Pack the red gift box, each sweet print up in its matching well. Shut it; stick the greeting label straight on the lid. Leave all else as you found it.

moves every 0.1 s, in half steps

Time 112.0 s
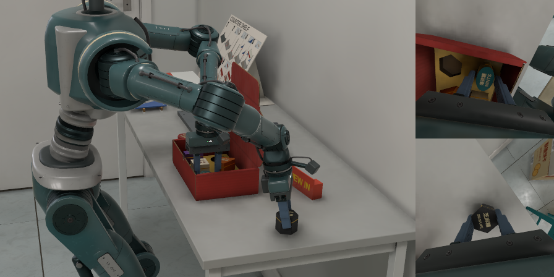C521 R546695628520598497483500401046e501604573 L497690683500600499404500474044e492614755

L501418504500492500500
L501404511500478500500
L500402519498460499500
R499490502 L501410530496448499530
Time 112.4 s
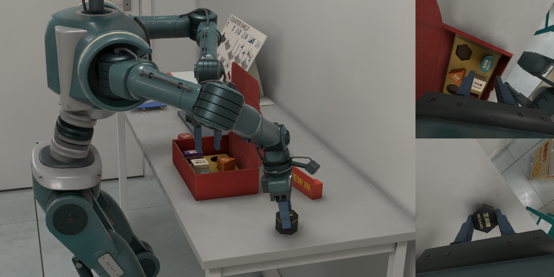C521 R546696628520598497483500401046e501604573 L497672686501600499409501458044e492603760

R499470502 L501422538496442499500e483452547
R488444511 L500432546496440499500
R471424526 L501444551497442497500
R452416546500502500500 L501454557497442497500
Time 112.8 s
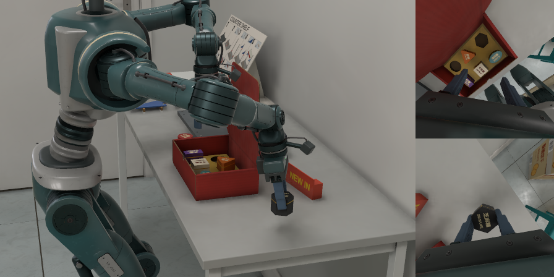C521 R541682632521598497483501402046e498601571 L497655697505600496440500420074e487594772

R440422563e511470512 L500464559499442497500
R434430578500504500500e531466535 L499472563499442497500
R435440586 L498482565499444496500
R438452596500504500500 L498490566499442496500
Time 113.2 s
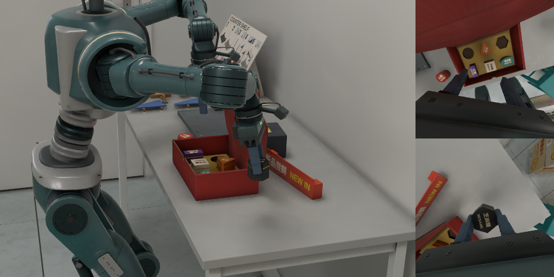C521 R527667649521598496480500402046e504595577 L496650711509600498480500402074e479590784

R444464604 L496498566499442496500
R452480613499504502500 L493504567501442496500
R461498616499504502500e563486627 L493510567501444496500
R476522614500504500500e552502634 L492516567501442496500
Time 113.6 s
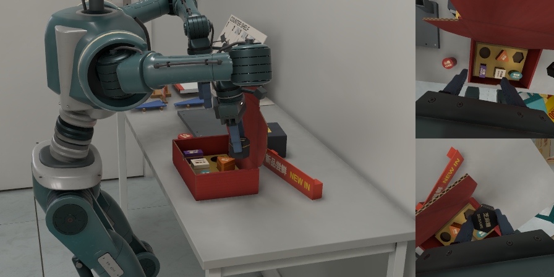C521 R517665673520598495477500403046e518590601 L495651725512599503523500403074e470590795

R492546606e539526623 L490520566501442496500
R499562582502502501500e524538591 L486524565503442497500
R503566549 L485528562503442497500
R505562525 L481534561503442497500e459514531
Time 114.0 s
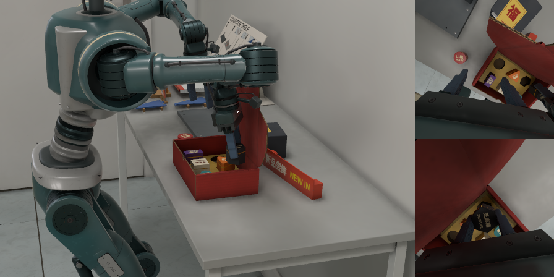C521 R516678689520598495476500403046e523597622 L492657739512599509563500422074e460593803

R501554509 L477540560503442497500e460518527
R500540500 L472546561503442497500e459522525
R500518500 L471552560505444497500
L468556555504446499500
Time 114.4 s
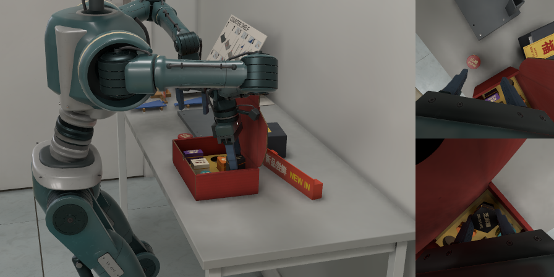C521 R516684689520598495476500403046e524602625 L485668752509598517590500456074e451598809

L468554549504454499500
L473552540503464499500
L480544529503478499500
L488530517502490501500
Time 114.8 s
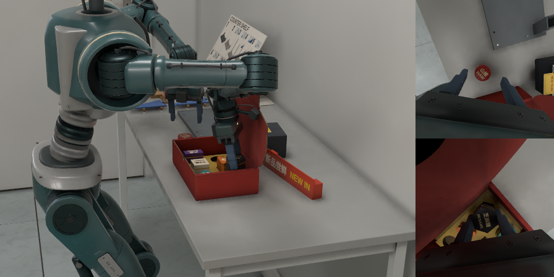C521 R516684689520598495476500403046e524602624 L481677760505598520597500477074e443604812

L494514506500496500500
hold
hold
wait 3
L503500499
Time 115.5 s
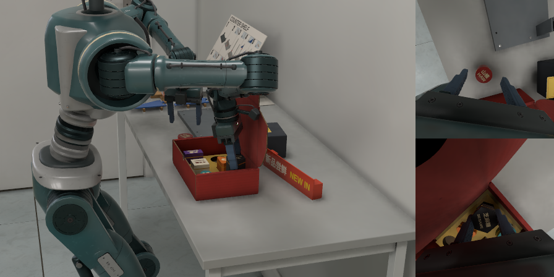C521 R516684689520598495476500403046e524602624 L480679760505598520598500479074e442605813

hold
L501500498
hold
hold
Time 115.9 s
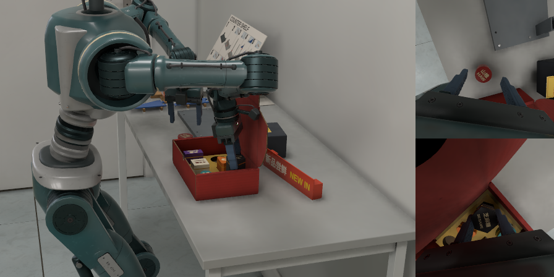C521 R516684689520598495476500403046e524602624 L480679760505598520598500479074e443605813

R500510500500502500500 L499518497
R501520498 L497538495
R501524498 L499552496e519516491
R500524500 L499556497502500501500e522518490
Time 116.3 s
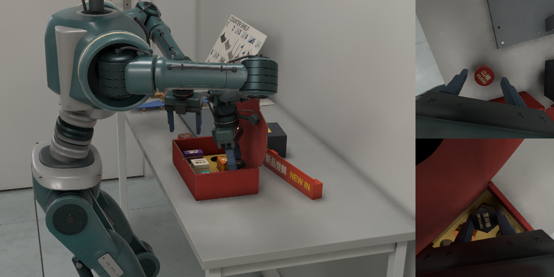C521 R516688689520598495475500403046e524604625 L480686759505598520598500479074e445608812

R500524500 L501552498
R500524500 L498546499500500500471
R500522500 L500526500
R500518500
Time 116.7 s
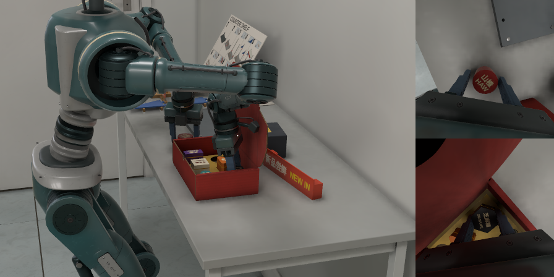C521 R516693689520598495475500403046e524607626 L480695759504598521598500479057e448612810

R500510500
R500504500
hold
hold
R500502500500500500509 L500500500500500500497
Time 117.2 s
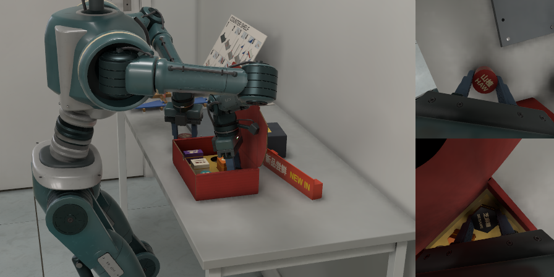C521 R516694689520598495475500403046e524608626 L480695759505598521598500479047e448612810

hold
hold
hold
R500488500 L500488500
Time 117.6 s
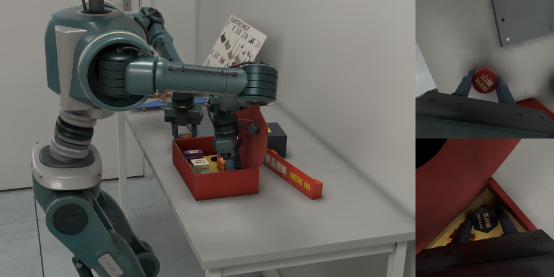C521 R516694689520598495475500403055e524608626 L480695759504598521598500479047e448612810

R500470500 L500468500
R498446499 L505444491500508500500
R494422498 L514422477500522500500
R488406490501494504500 L527414454500536500500e538456485
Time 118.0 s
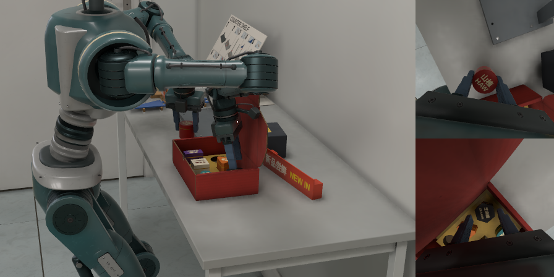C521 R515681689520598495476500403055e524602624 L482681756507598520595500468047e448607811

R480398477501484511500 L541420431500548500500
R480400462501472517475 L556438415500552500500
R488404446503460524500 L573454410499552502500
R501418429503460524500 L577480415499540502500e586482428
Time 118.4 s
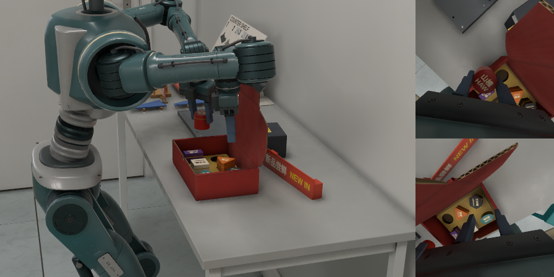C521 R512659679507600500498500400039e520591609 L495669738513598516576501435047e464600801

R513430414500470519500 L577508422500524500500
R523460409498482512500 L561534440
R530498411 L534554465498502499500
R528524431 L515560486
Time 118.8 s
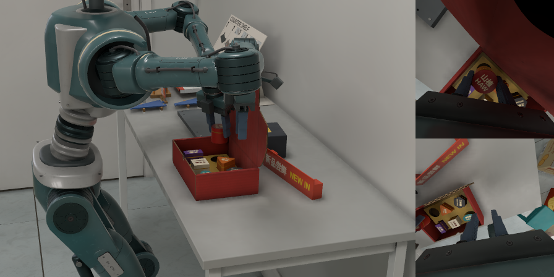C521 R518654660500600500510500400030e511590587 L506677727514598515571501430047e477603788

R514536462 L503554497
R506532487 L499538502501500498500
R503516499 L499518502
R500504500
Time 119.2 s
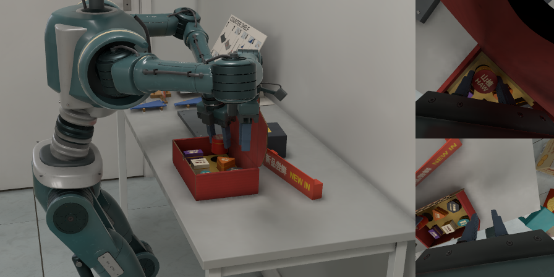C521 R519659657500600500510500400030e509593583 L506684727514598515571500430047e478608787

hold
hold
hold
L497510501
L497520501
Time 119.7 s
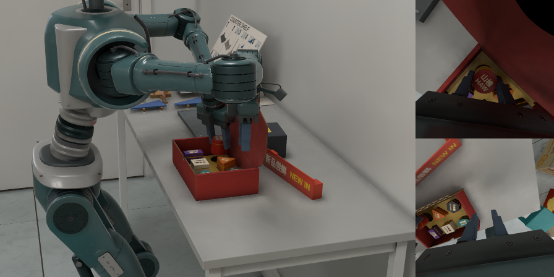C521 R519659657500600500510500400030e509593583 L506685727514598515571500430047e478608787

L497526501e503506499
Re498494499 L498524499
L498522499
L500522500
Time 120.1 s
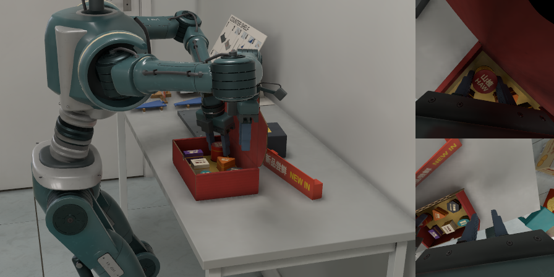C521 R519658657500600500510500400030e508593583 L506690727514598515571500430047e479610786

R500502500 L500524500
L500520500
L498512499
hold
